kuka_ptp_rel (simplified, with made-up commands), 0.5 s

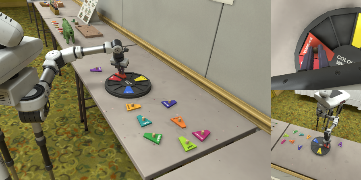R joints -102 106 83 84 94 89 -60, 554 550 62, 7 35 -93, 97 -23 -1, 12. Torso joints 463. Base. Camera 766 -713 715, -8 85 -53, 99 11 4

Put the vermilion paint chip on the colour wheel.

PTP_REL {A1 -0.85, A2 -0.51, A3 0.35, A4 0.66, A5 0.40, A6 -0.51, A7 -0.10}
GRIP(0.0)
